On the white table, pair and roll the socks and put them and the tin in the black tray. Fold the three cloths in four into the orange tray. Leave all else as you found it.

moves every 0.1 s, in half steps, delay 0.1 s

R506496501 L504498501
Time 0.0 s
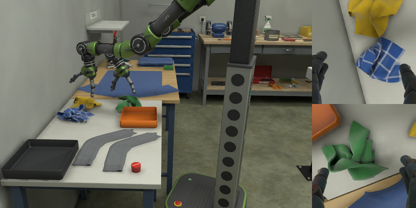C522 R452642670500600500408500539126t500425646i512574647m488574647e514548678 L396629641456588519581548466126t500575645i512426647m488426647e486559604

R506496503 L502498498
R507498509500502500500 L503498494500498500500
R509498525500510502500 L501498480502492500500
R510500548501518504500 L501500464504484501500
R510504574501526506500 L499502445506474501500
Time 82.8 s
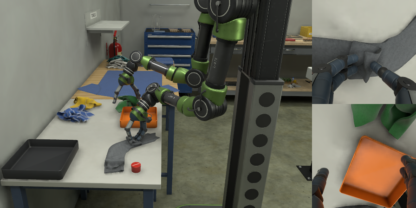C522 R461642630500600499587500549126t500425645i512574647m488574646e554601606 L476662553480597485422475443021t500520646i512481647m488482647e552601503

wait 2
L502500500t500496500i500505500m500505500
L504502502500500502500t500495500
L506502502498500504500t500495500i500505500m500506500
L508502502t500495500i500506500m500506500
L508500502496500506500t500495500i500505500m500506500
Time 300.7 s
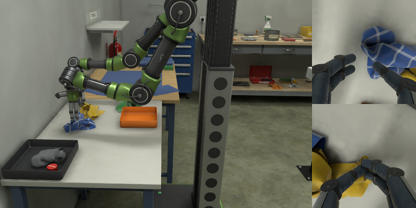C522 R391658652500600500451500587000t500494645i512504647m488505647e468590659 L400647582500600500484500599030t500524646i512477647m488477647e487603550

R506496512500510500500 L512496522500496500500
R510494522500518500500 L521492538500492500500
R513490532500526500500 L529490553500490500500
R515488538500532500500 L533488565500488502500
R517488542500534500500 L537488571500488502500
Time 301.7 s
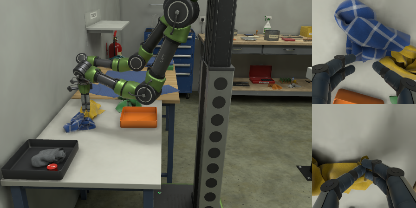C522 R395655664500600500484500599000t500495645i512504647m488505647e477596664 L409644604500600500472500596030t500524646i512477647m488477647e494605556

R523494546500536500500 L533508575500490500500
R523496546500536500500 L533510575500492500500
R523496548502536500500 L533510575502492500500
R523496548502536500500 L533510573502492502500
R525496548502536500500 L533510573502492502500
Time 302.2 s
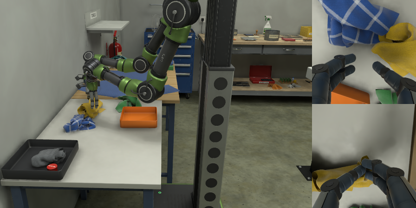C522 R399654674500600499510501599000t500495645i512504647m488505647e484600667 L416646620500600499465501594030t500524646i512477647m488477647e496605561

R525496546500534500500 L533510571500492500500
R521496542500530502500 L529508565500494500500
R519496536500526502500 L525506558500494500500
R512498524502520500500 L519504540
R508498514502512500500 L512502522
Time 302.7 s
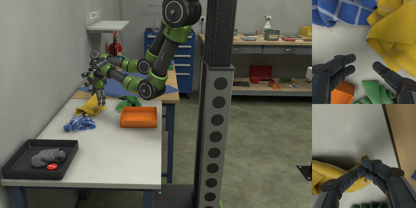C522 R404654684500600499534501594000t500495645i512504647m488505647e490602669 L422648635500600499460501592030t500524646i512477647m488477647e497604566

L506500508
R504498500500502500500
hold
hold
hold
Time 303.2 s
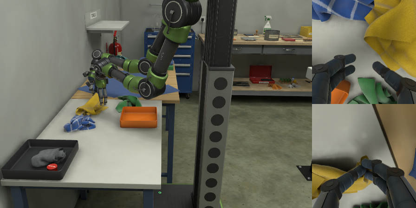C522 R404654686500600500539500592000t500495645i512504647m488505647e491603669 L424649638500600499460501591030t500524646i512477647m488477647e497604568

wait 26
R500496500 L502500500
R498496498 L502500504
R490496498500502500500 L500502514502506500500
R484496498 L500502526502510500500
R476494498500504500500 L499506538502514502500
R472492499 L499510546502516502500
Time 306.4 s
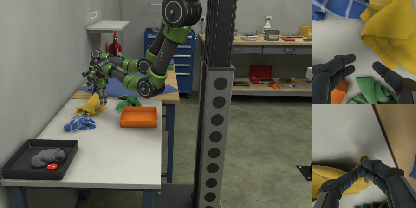C522 R402653686500600500540500592000t500495645i512504647m488505647e490602669 L424649641500600500463500593030t500524646i512477647m488477647e496603569

R468490499500504500500 L497514548500518500500
R468490499500504502500 L497514548500518500500
R466490499500504502500 L497516548500518500500
R468492497500504502500 L497518548502516500500
R468492497502504500500 L495518548502516500500
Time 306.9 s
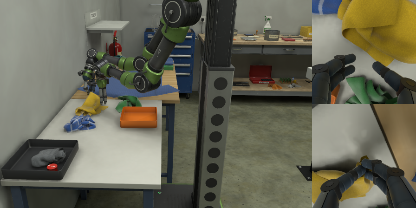C522 R395652686500600499542501591000t500495645i512504647m488505647e484599671 L422653652500600500475500597030t500524646i512477647m488477647e491599575

R468492497502504500500 L497518546502516500500
R470492497500504500500 L497516544500514502500
R476492498 L499512536500512502500
R484494498 L498508526
R492494498 L500504514502506500500
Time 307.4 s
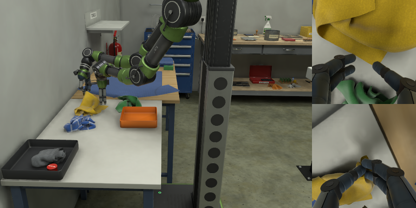C522 R388651686500600500545500589000t500495645i512504647m488505647e478595672 L421657662500600500486500599030t500524646i512477647m488477647e485592584

hold
hold
hold
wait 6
L502500500
L502502502
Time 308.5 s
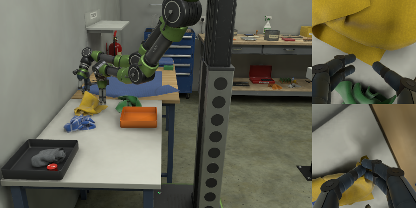C522 R388651686500600500545500589000t500495645i512504647m488505647e477595672 L421657663500600500487499599030t500524646i512477647m488477647e485591585

L504508508
L504514514
L504522518
L502526516
R502498498500502500500 L502526510
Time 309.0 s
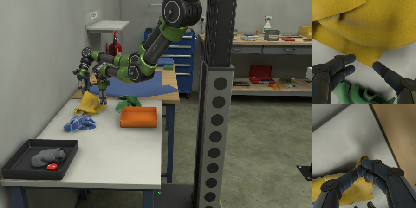C522 R388651686500600500545500589000t500495645i512504647m488505647e477595672 L421660665500600500487500599030t500524646i512477647m488477647e484589587

L502520506500500500500
L502514502
hold
L502502498
hold
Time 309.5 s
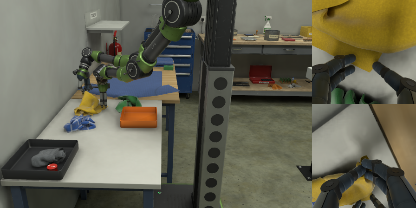C522 R388651686500600500545500589000t500495645i512504647m488505647e477595672 L421664667500600500487500599030t500524646i512477647m488477647e482587589

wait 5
L502496496
hold
hold
hold
hold
L504502496
L504506494
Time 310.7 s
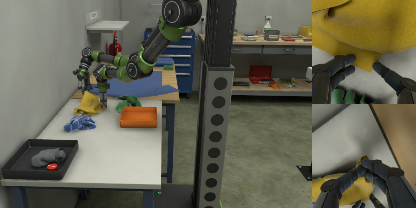C522 R388651686500600499545500589000t500495645i512504647m488505647e477595672 L421664667500600500487500599030t500524646i512477647m488477647e482587589

L504512492
L504512494
L504510496
L504510496t500501500i500499500
L504508496
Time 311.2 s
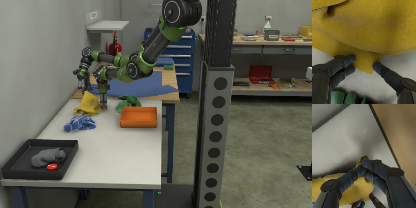C522 R388651686500600500545500589000t500495645i512504647m488505647e477595672 L422666666500600500487500599030t500524645i512477646m488477647e482587589

L504506496
hold
R500498500 Lm500499500
Li500499501
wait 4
Lt500496501i500504501m500505500
L504504496
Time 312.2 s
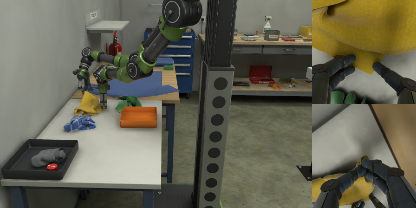C522 R388651686500600499545500589000t500495645i512504647m488505647e477595672 L422666666500600500487500599030t500524645i512477646m488476647e482587589

Lt500495500i500504500m500505500
Lt500494500i500505500m500506500
Lt500494500i500505500m500505500
L504504496t500495500i500505500m500506500
Lt500495500i500505500m500506500
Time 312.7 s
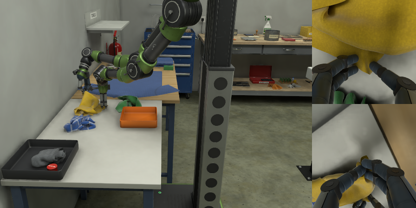C522 R388651686500600499545500589000t500495645i512504647m488505647e477595672 L422666666500600501487499599015t500516646i512484646m488484647e482587589

Lt500495500i500505500m500506500
Lt500495500i500504500m500506500
Lt500495500i500504500m500506499
Lt500495500i500505500m500506499
L502506496t500495500m500506500
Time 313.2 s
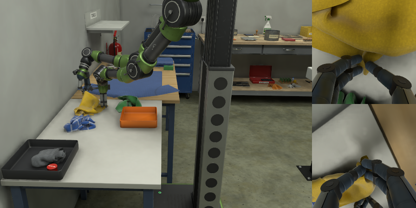C522 R388651686500600499545500589000t500495645i512504647m488505647e477595672 L422666666500600501487499599003t500511645i512488647m488492647e482587589

Lt500495500i500505500
L504506496t500500499i500501500m500505500
Lt500492496i500507497m500506497
L504504494t500484492i500514494m500512493
Lt500477488i500519492m500517491
